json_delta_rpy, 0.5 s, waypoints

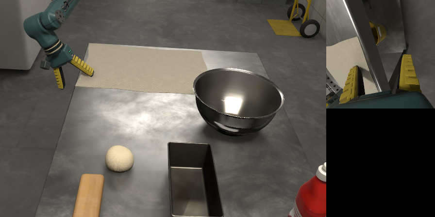R 48 -92 -28, 51 -2 -86, -86 4 -51, 92. Camera 248 -1251 700, 8 81 -58, 100 -4 8

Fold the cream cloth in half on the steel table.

{"arm": {"position": {"x": -34.5, "y": 1.4, "z": -1.8}, "rotation": {"roll": 0.1, "pitch": 0.4, "yaw": -0.1}}}
